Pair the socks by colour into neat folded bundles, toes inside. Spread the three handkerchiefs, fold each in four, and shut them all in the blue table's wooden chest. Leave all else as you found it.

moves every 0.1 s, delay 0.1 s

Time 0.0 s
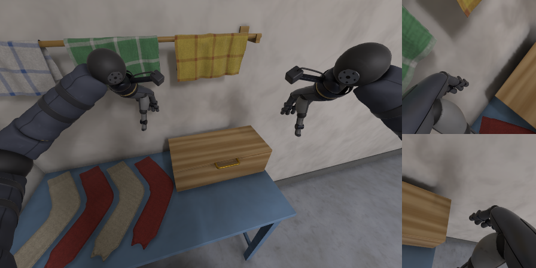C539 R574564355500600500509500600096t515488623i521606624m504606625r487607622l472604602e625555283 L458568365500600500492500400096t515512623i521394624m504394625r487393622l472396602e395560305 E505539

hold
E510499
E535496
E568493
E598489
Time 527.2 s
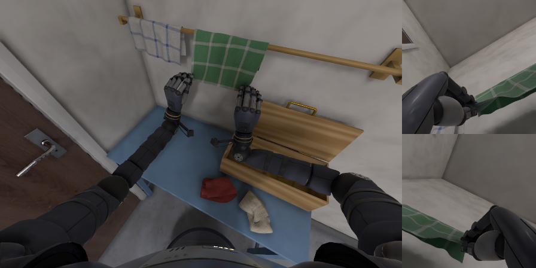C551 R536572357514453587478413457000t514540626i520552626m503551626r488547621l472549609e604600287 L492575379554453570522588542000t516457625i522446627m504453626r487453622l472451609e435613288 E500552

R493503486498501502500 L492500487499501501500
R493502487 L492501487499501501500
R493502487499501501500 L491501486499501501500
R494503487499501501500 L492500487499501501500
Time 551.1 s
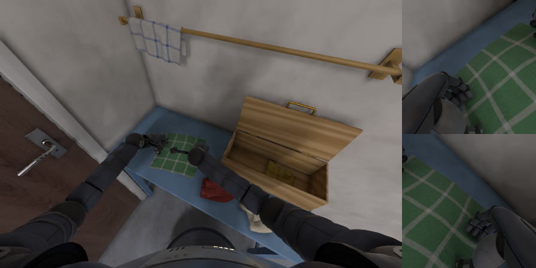C551 R497673354494600502520499598047t514514625i521575625m504576625r488576621l472578609e559622278 L450673368506600499466502406048t514487624i521425625m504424625r487424622l472423609e410614272 E500552

Rt501505500i500495500m500495500r500495500l500495500 Lt501495500i500504500r500505500l500506500
Ri500495500m500495500r500495500l500495500 Lt501499500i500504500m500504500r500505500l500506500
Rt501506500i500495500m500496500r500495500l500495500 Li500504500m500504500r500505500l500505500
Rt501506500i500495500m500496500r500495500l500495500 Li500504500m500504500r500505500l500505500
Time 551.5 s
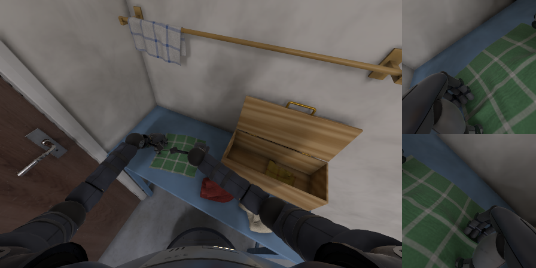C551 R497673354493600502520499598040t514515625i521569625m504570625r488569621l472571609e559622278 L450673367506600499466501406042t515487624i521430625m504429625r487431622l472431609e410614272 E500552

Rt501507500i500495500m500496500r500495500l500495500 Li500504500m500504500r500505500l500505500
Rt501507500i500495500m500496501r500495500l500495500 Li500504500m500504500r500505500l500505500
Rt501508500i500495500m500496501r500495500l500495500 Li500504500r500505500l500505500
Rt501508499i500495500m500495500r500495500l500494500 Li500504500m500504501r500505500l500505500
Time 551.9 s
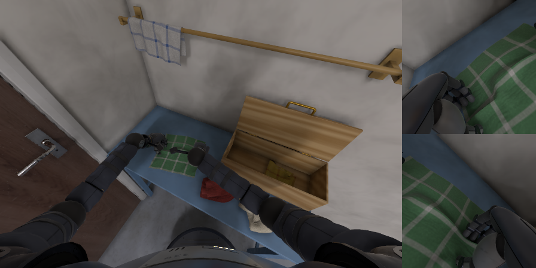C551 R497673354493600502520499598032t514518625i521564626m504566625r488564621l472566609e559622278 L450673367506600499466501406038t515487624i521435625m504434625r487436622l472437609e410614272 E500552

Rt501508500i500494500m500495500r500495500l500494500 Li500504500r500505500l500505500
Rt500508500i500494500m500495500r500495500l500494500 Li500504500m500504500r500505500l500505500
Ri500494500m499496500r500495500l500494500 Li500505500m500504500r500505500l500505500
Rt500508500i500494500m499495500r500495500l500494500 Li500505500m500504500r500505500l501505500
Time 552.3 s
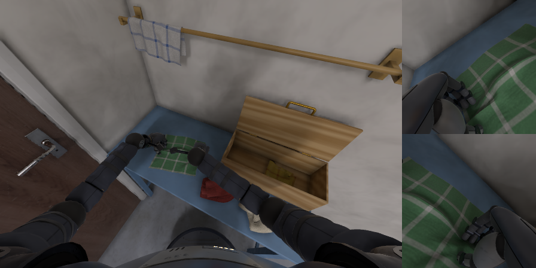C551 R497673354493600502520499598017t515525625i521556626m504559625r488557622l472558609e559622278 L450673368506600499466501406033t515487624i521440625m504439625r487443622l472444609e410614272 E500552

Rt500509499i500494499m500495500r500495500l500494500 Li500505500m500504501r500505500l501505500
Rt500509499i500493499m500495500r500495500l500494500 Li500505500m500504501r500505500l500505500
Rt500509499i500494499m500495500r500495500l501495500 Li500505500m500504501r500505500l500504500
Rm500496500r500495500 Li500505500m500504501r500505500
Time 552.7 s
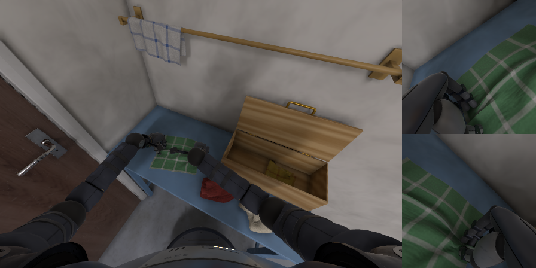C551 R497673354493600502520499598003t515533625i521549625m504553625r488551622l472550610e559622278 L450673368506600499466501406027t515488624i521446626m504445625r487450622l472450609e410614272 E500552

Rt500506500m500496500 L499508499i500505499m500504500
Rt500502499m500495500 Li500506499m500504501
Rt501507498i499496498m500499499 Lm500504501
Rt501516495i499492497m501497498 L500507499m500503501
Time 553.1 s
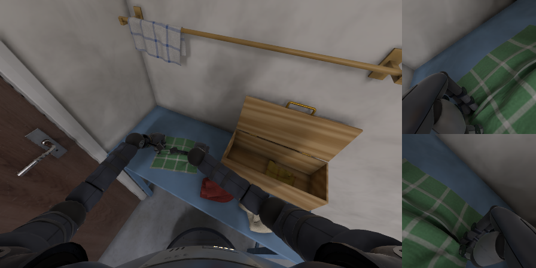C551 R497673355493600503520499598000t515533625i521547625m504549625r488547622l473549610e559622278 L450673368506600499466501406021t515488624i521453625m504452624r487453622l472451609e410614272 E500552

Rt502523492i499489495m501496497 Lt500486499i499500500m500499500
R501507500t503525491 Lt501477498i499504499m500500499
Ri497489495 Lt502471495i499508496m500502498
Ri494491496 Lt502476495i499510496m500504499
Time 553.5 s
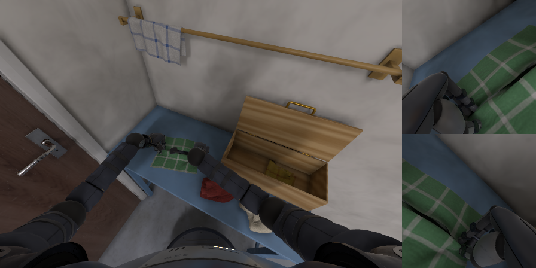C551 R497673355493600503520499598000t515534625i526546624m504551625r488547622l473549610e559622278 L450673367506600499467501406001t515471623i520457623m504453623r487453622l472451609e410614272 E500552

R501506500 Lt501482495m500506499
L499507500
Ri498489495 Lt501483495
R502507500 Lt501482495
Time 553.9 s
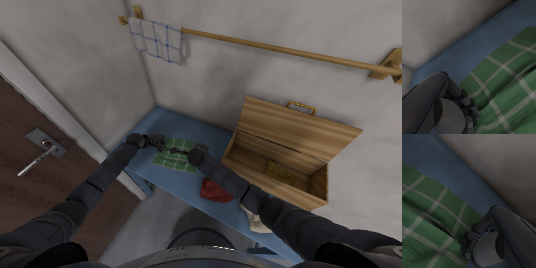C551 R497673354493600503520499598000t514535625i521548625m504551625r488547622l473549610e559622278 L450673368506600499466502406000t516469623i521455624m504457623r487453622l472451609e410614272 E500552

hold
hold
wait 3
R502507500500500499500
hold
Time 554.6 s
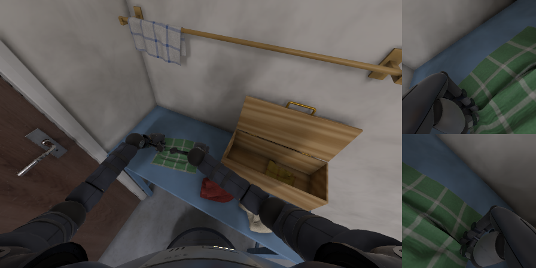C551 R497673354493600503520499598000t514535625i522548625m504551625r488547622l473549610e559622278 L450673368506600499466502406000t516468623i521455624m504456624r487453622l472451609e410614272 E500552

hold
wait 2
L499507499500500500500
hold
hold
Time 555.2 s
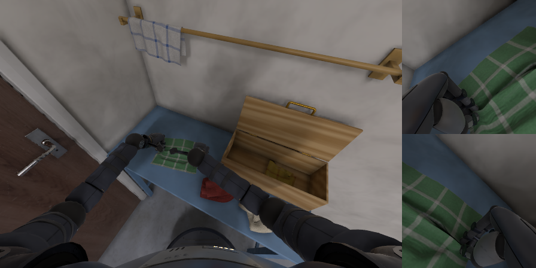C551 R497673354494600503520498598000t514535625i522548625m504551625r488547622l473549610e559622278 L450673367506600500466502406000t516468623i521455624m504456624r487453622l472451609e410614272 E500552

hold
hold
R502506500
hold
Rt503523492
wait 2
R501502500 L500502500
R500497500 L500498500
R500494500 L500494500t501482495
R500491500 L500491500
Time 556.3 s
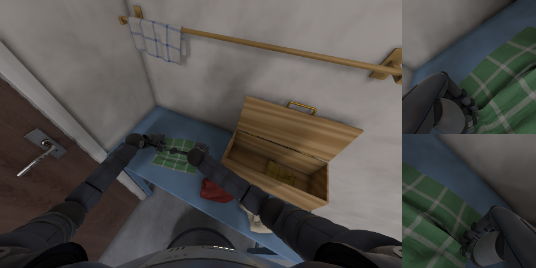C552 R497672353494600502520499598000t514535625i522548625m504551625r488547622l473549610e559622276 L450672366506600499466501406000t516468623i521454624m504456624r487453622l472451609e410614270 E500552

R500490499 L500490499t501483494
R500489500 L500489500t501483494
R500488501 L500488501
R500487500 L499487501
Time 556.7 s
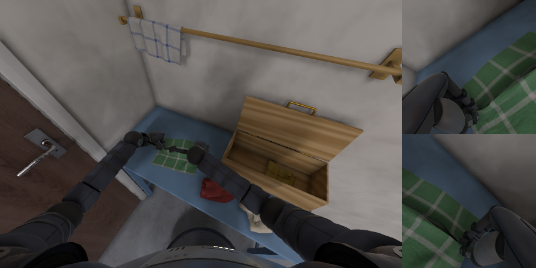C551 R497667354494600503520498598000t514535625i522548625m504551625r488547622l473549610e559622277 L450668367506600499466502406000t516467624i521453624m504456624r487453622l472451609e408613271 E500552

R500486500 L500486500
R500487500 L500487499
R500492500 L500492500
L500498500
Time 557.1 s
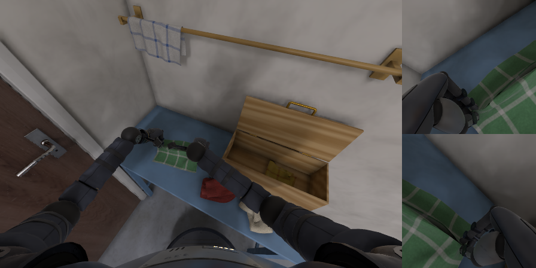C551 R497662354494600503520498598000t514535625i522548625m504551625r488547622l473549610e559621278 L450662367506600500467502406000t516467624i521453624m504456624r487453622l472451609e407612271 E500552

hold
hold
hold
R500496499503500500500 L500496500502500499500
R500492499505500499500 L500491500504499498500
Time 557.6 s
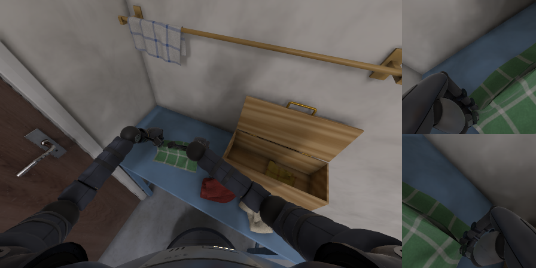C551 R497661354494600503520498598000t514535625i522548625m504551625r488547622l473549610e560621278 L450661367507600500466502406000t516467624i521453624m504456624r487453622l472451609e406612271 E500552

R500488499507501499500 L500487499506499496500
R501485499508501500500 L499485499507500496500
R501484499507500500500 L499484500507500496500
R500485501506500499500e505499502 L500484501505499497500
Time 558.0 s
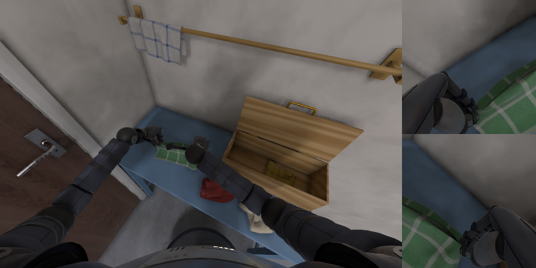C551 R498655354495599514521487597000t514535625i522548625m504551625r488547622l473549610e561622276 L450655367512599509467513406000t516467624i521453624m504456624r487453622l472451609e404612267 E500552

R500485502504500499500 L500484502503499498500
R501485503 L501485503
R502485504 L501485505
R502485506 L501485506
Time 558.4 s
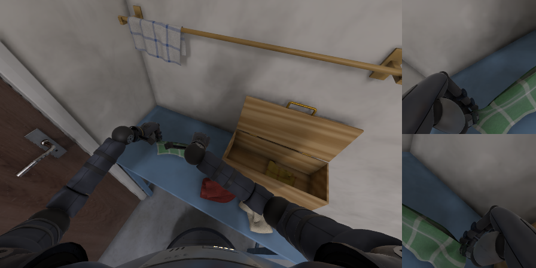C551 R498648355496598519520482596000t514535625i522548625m504551625r488547622l473549610e562621278 L450648368514598513469517407000t516467624i521453624m504456624r487453622l472451609e403611267 E500552

R503485508 L502485508
R503486508 L502486509
R503489507 L502489508
R502492505 L501492505
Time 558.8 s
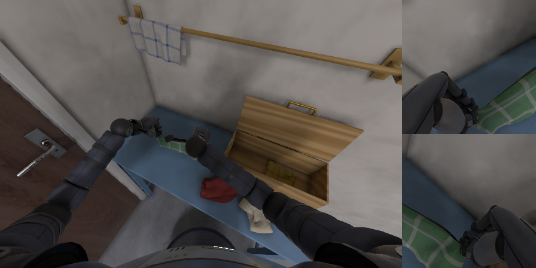C551 R499642358496598519520483596000t514535625i522549625m504551625r488547622l473549610e561619281 L451642372514598513469517407000t516467624i521453624m504456624r487453622l472451609e403610271 E500552

R501496503
hold
L500500500
hold
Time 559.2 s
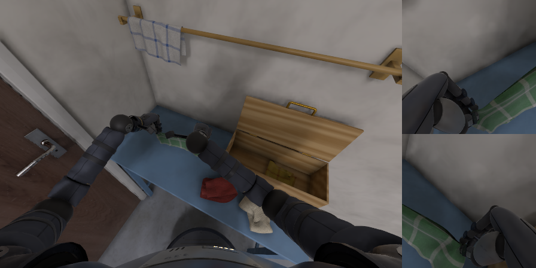C551 R499641360496598519520482596000t514535625i522549625m504551625r488547622l473549610e561619282 L451641373514598513469517407000t516467624i521453624m504456624r487453622l472451609e403610272 E500552

hold
hold
hold
hold
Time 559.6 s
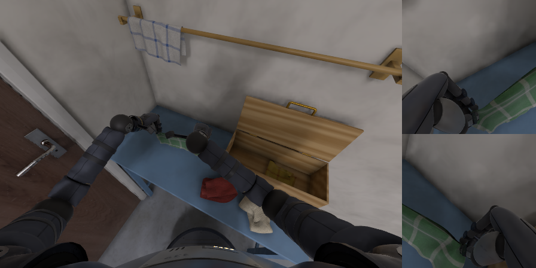C551 R499641359496598519520482596000t514535625i522549625m504551625r488547622l473549610e561619282 L451641373514598513469517407000t516467624i521453624m504456624r487453622l472451609e403610272 E500552

hold
hold
hold
hold
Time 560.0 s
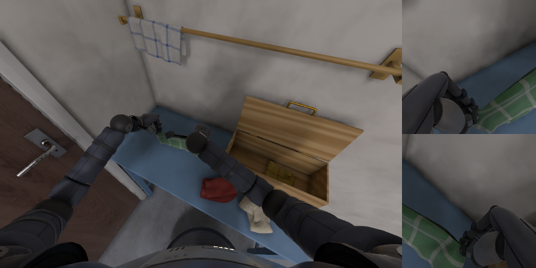C551 R499641359496598519520482596000t514535625i522549625m504551625r488547622l473549610e561619282 L451641373514598513469517407000t516467624i521453624m504456624r487453622l472451609e403610272 E500552

hold
hold
hold
hold
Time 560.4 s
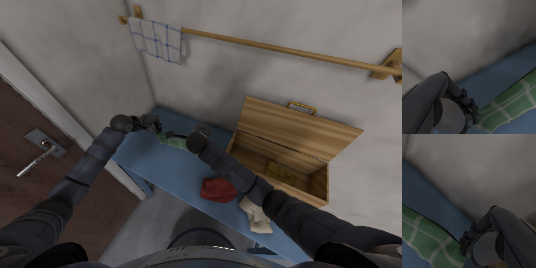C551 R499641359496598519520482596000t514535625i522549625m504551625r488547622l473549610e561619282 L451641373514598513469517407000t516467624i521453624m504456624r487453622l472451609e403610272 E500552

hold
hold
hold
hold
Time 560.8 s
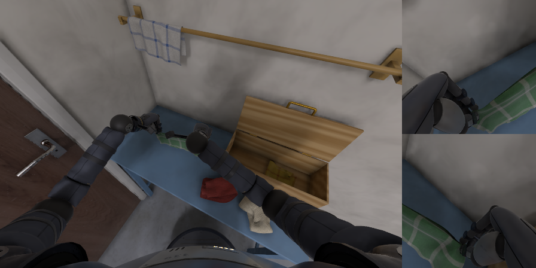C551 R499641359496598519520482596000t514535625i522549625m504551625r488547622l473549610e561619282 L451641373514598513469517407000t516467624i521453624m504456624r487453622l472451609e403610272 E500552

hold
R502499505502500501500 L502500505502500500500
R504499512503500501500 L503500511503500499500
R506500517505500500500 L505501517504500498500
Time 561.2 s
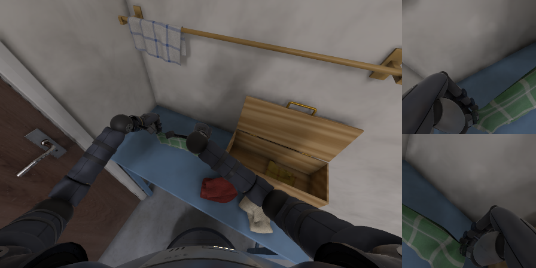C551 R500641361495598521520481596000t514535625i522549625m504551625r488547622l473549610e562619283 L452641375514598515469519407000t516467624i521453624m504456624r487453622l472451609e405610273 E500552

R506501519506500500500e507496506 L506501519505500497500
R505502516506500500500 L505501516506501497500
R504502512506500501500 L503502511506500497500
R502503505506500501500 L501503505505500497500
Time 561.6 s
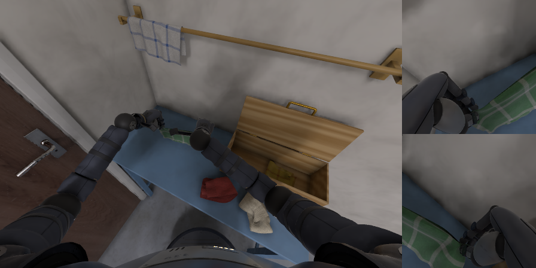C552 R502641369495596529520473594000t514535625i522549625m504551625r488547622l473549610e564618284 L454641382519596522469527409000t516467624i521453624m504456624r487453622l472451609e408611276 E500552

R501505500506500500500 L499506501505500497500
R499511496506499500500 L498511496505500497500
R498517493506499500500 L498516493505501497500i498511495
R498517491505500500500 L497516492504501498500
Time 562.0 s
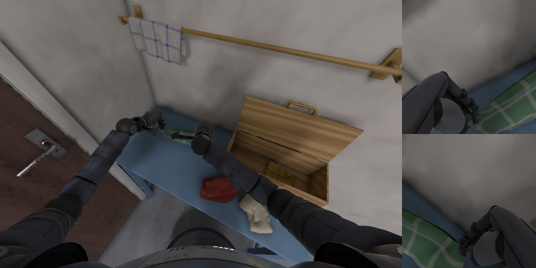C551 R502645369494593537520465591000t514535625i522549625m504551625r488547622l473549610e566620280 L454645382523593529470535411000t516467624i521453625m504456624r487453622l472451609e407613271 E500552

R497514490504500500500 L497514491503500498500
R497512489503500500500 L497513489503500498500
R497511488502500500500 L497511488503500498500
R497510487502500500500 L496510487
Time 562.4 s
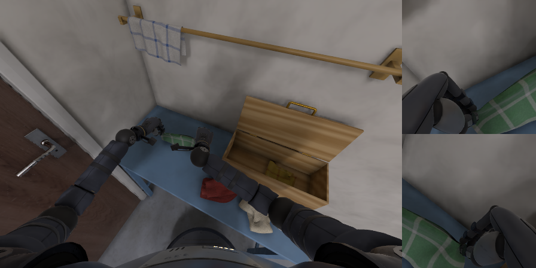C551 R501651365494590542520459589000t514536625i522549625m504551625r488547622l473549610e566622275 L453651378526590534471541413000t515467624i518453624m504456624r487453622l472451609e405614265 E500552

R496510486503501500500 L496510486502499499500
R496510486e500504491 L496510485502499499500
R496509485502500500500e501503492 L496509485502500499500
R496509485502500500500e501503491 L496509486502500499500
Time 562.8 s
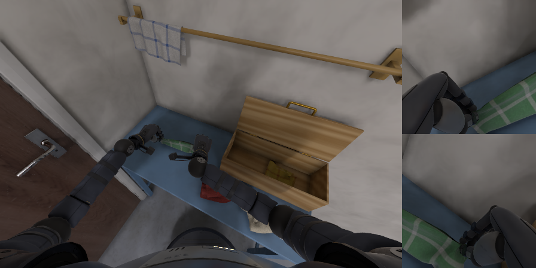C551 R499655359494589545520456588000t514536625i522549625m504551625r488547622l473549610e566624271 L451655372527589537473544414000t515467624i518453624m504456624r487453622l472451609e403615259 E500552

R496510486502500500500 L496510486502500499500
R496510487502501500500 L496510486502500499500
R496510486502501500500 L496510486502500499500
R496509486502500500500 L496510486
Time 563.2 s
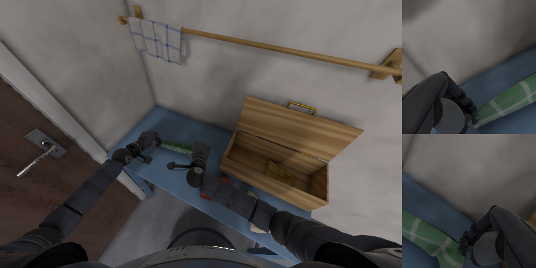C551 R497660353495587548521454586000t514536625i522549625m504551625r488547622l473549610e565626266 L449660366528587540473547416000t515467624i518453624m504456624r487453622l472451609e400614253 E500552

R497510486502500500500 L497510487501500499500
R497509487502500500500 L497509487502499499500
R496509487502500499500 L496509486502499499500
R496510486502500499500 L496509486502500499500
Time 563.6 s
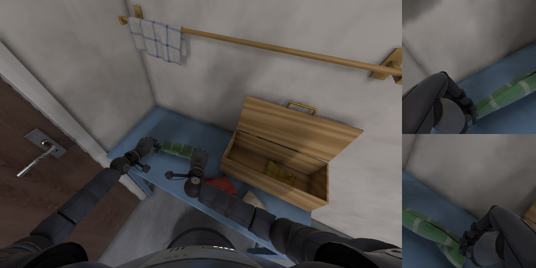C551 R496664346495586551521451585000t514536625i522549625m504551625r488547622l473549610e564627262 L448664360529586542475549417000t515467624i518453624m504456624r487453622l472451609e398613248 E500552

R496510486502500500500 L496510486502500499500
R497509486502500500500 L496509487502500499500
R497508487502501500500 L496509487
R497507489 L497507489501500499500
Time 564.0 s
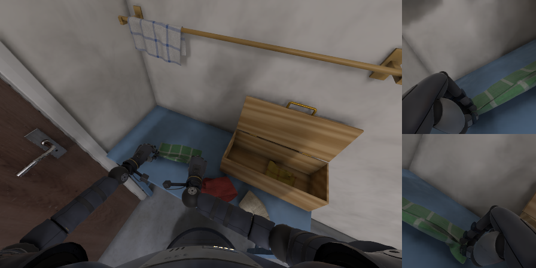C551 R494668340496584554521448583000t514536625i522549625m504551625r488547622l473549610e563628258 L446668354531584545475552418000t515467624i518453624m504456624r487453622l472451609e394610246 E500552

R498505492501500500500 L498505492
R499502496 L499502496
R500501499
hold
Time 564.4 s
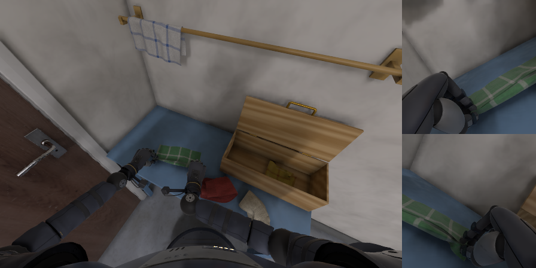C551 R494670338496583555521447582000t514536625i522549625m504551625r488547622l473549610e563628257 L445670351531584545476553419000t515467624i518453624m504456624r487453622l472451609e393609245 E500552

L500500500
L500499501
R500496502498500500500 L500496503498500501500
R499491505496500501500e502499507 L500491505496500502500
R499486507493500501500 L500486506494500503500
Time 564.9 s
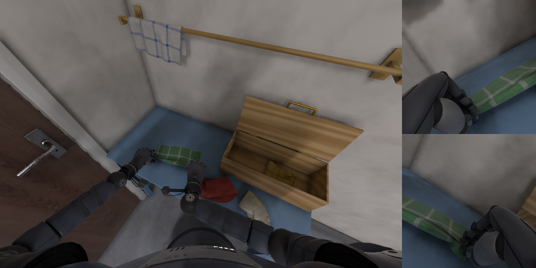C551 R493669338496585553521449583000t514536625i522549625m504551625r488547622l473549610e563628258 L445669352531585543475551418000t515467624i518453624m504456624r487453622l472451609e394611244 E500552

R499482508491499501500 L499482507492500503500
R498480507490499502500 L498480506491501503500
R498479505490500502500 L499480504491501504500e507505505
R499479503490500501500 L499480503491500504500
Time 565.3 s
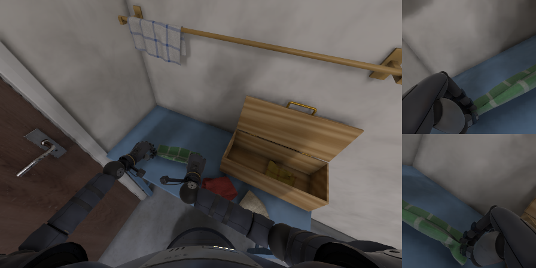C551 R492661341493591541522461590000t514536625i522549625m504551625r488547622l473549610e562627261 L444661354527591532472539412000t515467624i518453624m504456624r487453622l472451609e398614244 E500552

R500479501490499501500 L500479501490500504500
R500478499490499502500 L500477499490500504500
R500477497490499502500 L499477497491500504500
R499478495490499501500e493497510 L499478496491501504500
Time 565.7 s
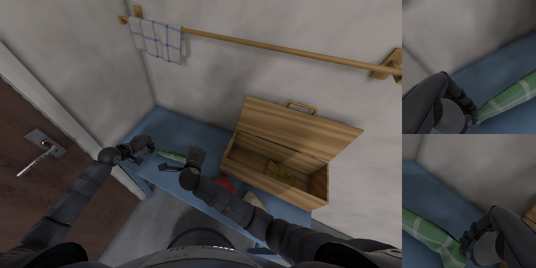C551 R492651340490596527521476595000t514536625i522549625m504551625r488547622l473549610e560627264 L444651353521596519471524408000t515467624i518453624m504456624r487453622l472451609e397613248 E500552

R498480494490500501500e492497510 L499480495490501504500
R498485494490500502500 L499485494489501504500
R498489494489500502500 L499489492490500503500
R497492490488500502500 L497492489490500503500
